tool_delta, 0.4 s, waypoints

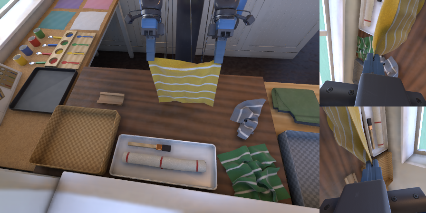R -61 421 446, -8 73 -68, -9 -68 -73, 2. L 183 420 417, -8 73 -68, 8 68 73, 2. Base. Camera 1540, -6 87 49, 100 6 0

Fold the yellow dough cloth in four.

R499469506499500499498 L499531506500500500498 B500500500
